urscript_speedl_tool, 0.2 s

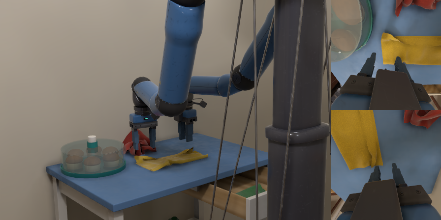R 71 522 1959, 1 100 0, -60 1 80, 36. L -93 498 1772, 0 100 0, 92 0 40, 56. Base. Camera 1401, -1 20 98, 100 3 0

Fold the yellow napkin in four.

speedl(in_tool([0.005, -0.019, 0.000, 0.00, 0.00, 0.00]), a=5) # right
rq_move(159) # right
speedl(in_tool([0.018, -0.008, 0.013, 0.00, 0.00, 0.62]), a=5) # left
rq_move(103) # left
set_base([0.000, 0.000, 0.00])
